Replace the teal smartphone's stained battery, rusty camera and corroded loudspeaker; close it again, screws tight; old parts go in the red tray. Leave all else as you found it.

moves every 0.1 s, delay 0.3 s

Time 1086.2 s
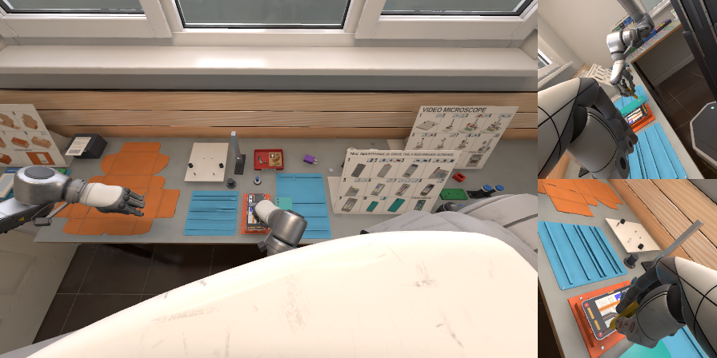C560 R495681307498600500442498582004t517542633i526562635m507562634r489536573e583641238 L398651303530595500405530500000t523452587i519450634m506453580r489456571e349569234 E482560

hold
R502498500
R502496501
R501495507500498500500
R500495514500496500500
R501496521499494500500
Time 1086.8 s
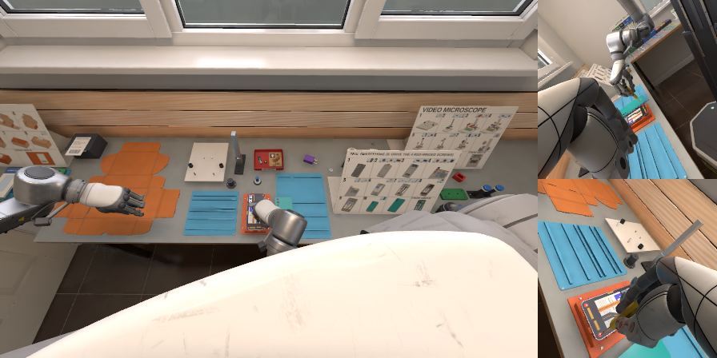C560 R495680307498600500442499582004t517542633i526562635m507562634r489536573e583641239 L398651303530595500405530500000t523452587i519450634m506453580r489456571e349569234 E482560

R502497527499492500500
R502498530500491500500
R501498530500491501500
R501498529499492501500
R501498530499492501500
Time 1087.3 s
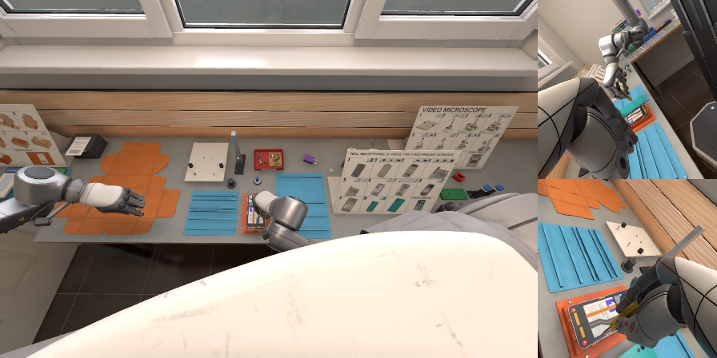C560 R495678317498600499435499576004t517542633i526562635m507562634r489536573e586641254 L398651303530595500405530500000t523452587i519450634m506453580r489456571e349569234 E482560

R501498530500491500500
R501497530500491500500
R502498528500492501500
R502498525500493501500
R502498519500495501500
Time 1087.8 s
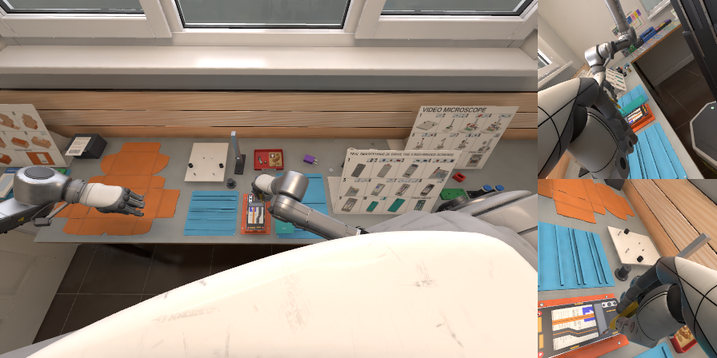C560 R494678332498600498424500565004t517542633i526562635m507562634r489536573e588639271 L398651303530595500405530500000t523452587i519450634m506453580r489456571e349569234 E482560

R501498512500497500500
R501499505500498500500
hold
hold
hold
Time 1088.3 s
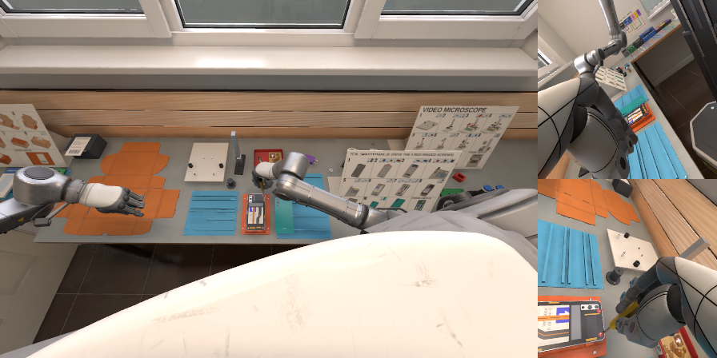C560 R494678343498600498417500556004t517542633i526562635m507562634r489536573e590634285 L398651303530595500405530500000t523452587i519450634m506453580r489456571e349569233 E482560

R501499499500493500500
R501499499500484500500
R501500500500470500500
R501500500499458501500
R502499501499450501500
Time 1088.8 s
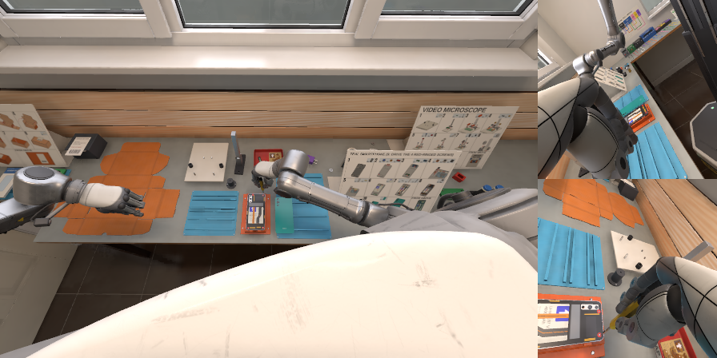C560 R494677344499600498413500550004t517542633i526562635m507562634r489536573e591634287 L398651303530595500405530500000t523452587i519450634m506453580r489456571e349569234 E482560

R502498501499447501500e493450570
R501497500498446500500
R500497499498446500500e463470549
R500497499498445500500
R500497498498445500500
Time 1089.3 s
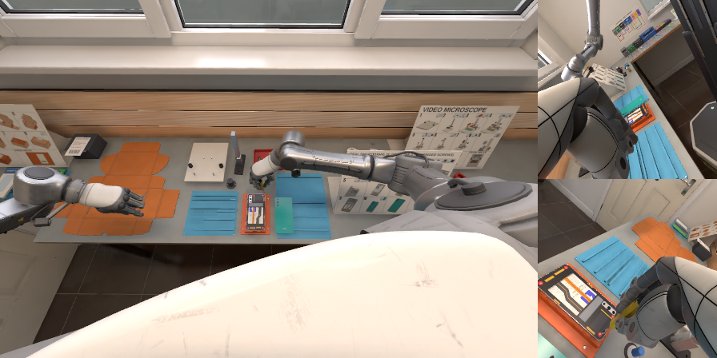C560 R494678343501600498404500472004t517542633i526562635m507562634r489536573e596613316 L398651303530595500405530500000t523452587i519450634m506453580r489456571e349568233 E482560

R500497499499445500500
R500498499499445500500
R500499499499445499500
R500498498500445498500
R501498498500445499500
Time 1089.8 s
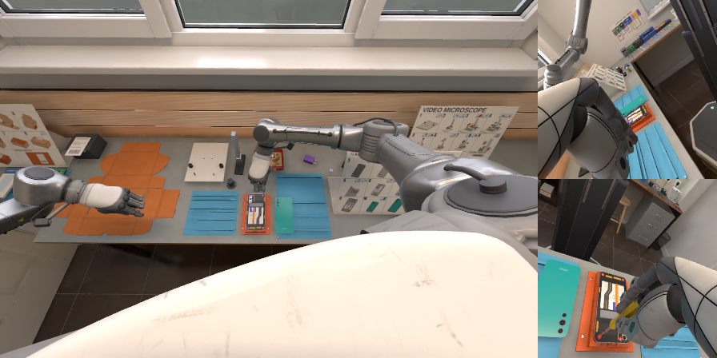C560 R494678343502600499479500402004t517542633i526562635m507562634r489536573e571601337 L398651302530595500405530500000t523452587i519450634m506453580r489456571e349568233 E482560

R501498498500445499500e460486510
R501499499501446499500e462477513
R501499500501446499500e464469515
R502500499501450499500e471474511
R502501499500457499500
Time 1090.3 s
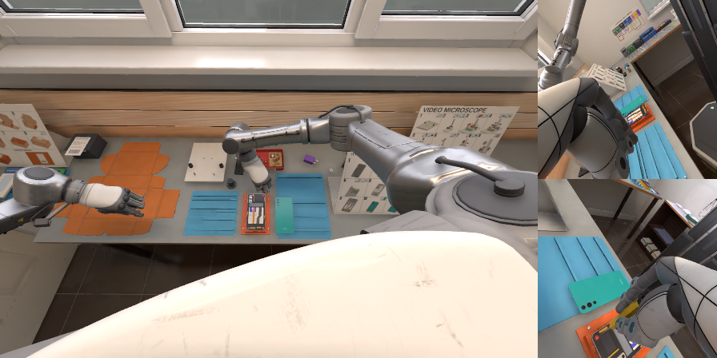C560 R494677343502600502562500422004t517542633i526562635m507562634r489536573e554596341 L399651302530595500405530500000t523452587i519450634m506453580r489456571e350568233 E482560

R501503499500471499500
R502504499500484500500
R502504499
R501503499
R501501499501500500500
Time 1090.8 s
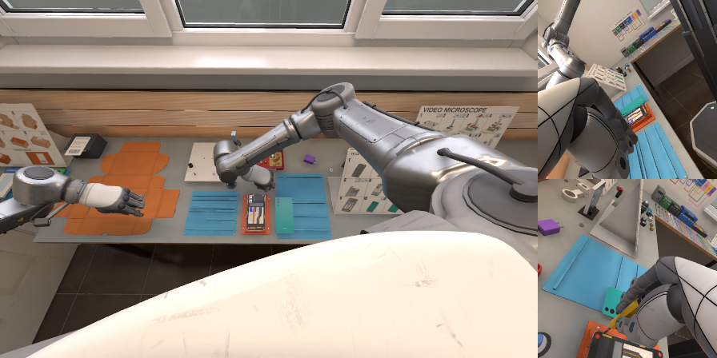C560 R495679343501600503599500485004t517542633i526562635m507562634r489536573e543586346 L399650303530595500405530500000t523452587i519450634m506453580r489456571e350568233 E482560

R501500499
hold
hold
R499499501498500497500e487497499
R497499502496500494500e478495498
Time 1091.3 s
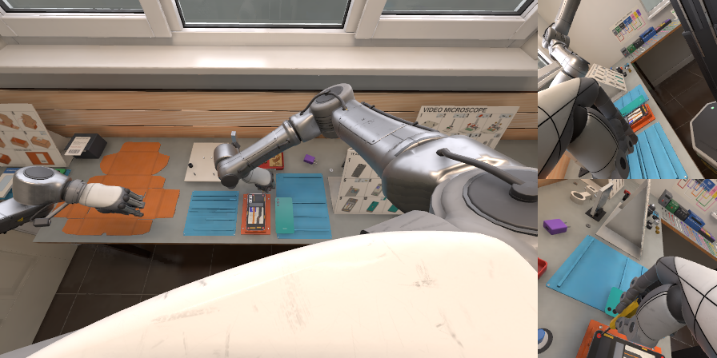C560 R495680343501600504599500486004t517542633i526562635m507562634r489536573e542587345 L399650302530595500405530500000t523452587i519450634m506453580r489456571e350568233 E482560

R497501501497500495500e480496498
R500503500e488495500
R502504500
R503503499
R502502499
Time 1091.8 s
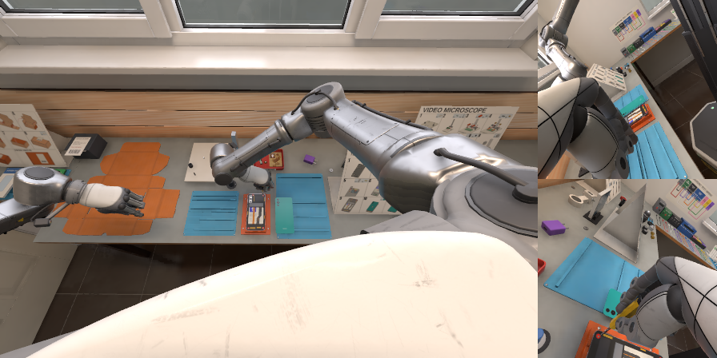C560 R494681344507600500599493486004t517542633i526562635m507562634r489536573e536585345 L399651302530595500405530500000t523452587i519450634m506453580r489456571e350568233 E482560

hold
hold
hold
hold
R501500499
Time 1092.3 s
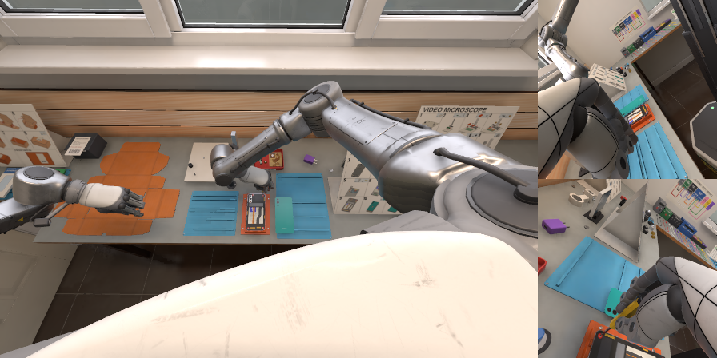C560 R494682344507600500599493486004t517542633i526562635m507562634r489536573e535585345 L398651302530595500405530500000t523452587i519450634m506453580r489456571e350568233 E482560

R501501499
R501502499
R501503499
R501503499
R501502499
R501501499
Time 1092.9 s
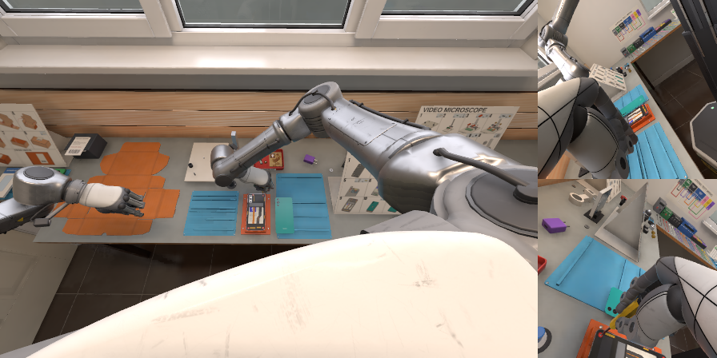C560 R494683344507600500599493486004t517542633i526562635m507562634r489536573e535585345 L399651302530595500405530500000t523452587i519450634m506453580r489456571e350568233 E482560

hold
hold
R502501499
hold
hold
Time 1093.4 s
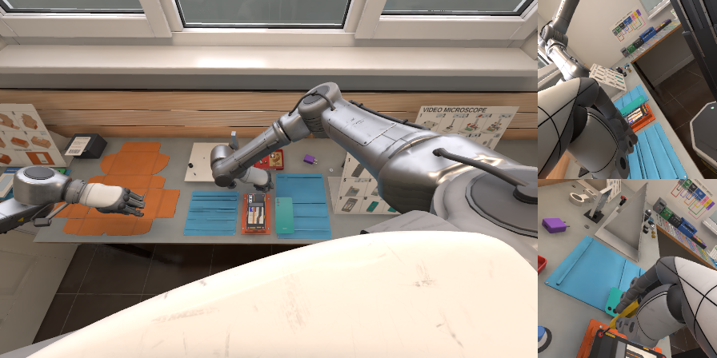C560 R493683344507600500599493486004t517542633i526562635m507562634r489536573e535586345 L399651303530595500405530500000t523452587i519450634m506453580r489456571e350568233 E482560

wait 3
R501501500
R501501500500502500500
R501501499500511500500
R501501499500522501500
R501501500500536501500
R502501500500547500500
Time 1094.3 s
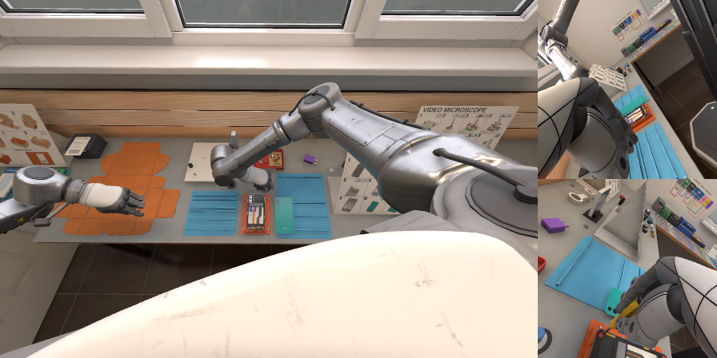C560 R494683344507600500598493480004t517542633i526562635m507562634r489536573e535586345 L399651303530595500405530500000t523452587i519450634m506453580r489456571e350568233 E482560

R503502500500552500500
R503502500500553501500
R502501500500554501500
R502501499499554501500
R503501499499554501500
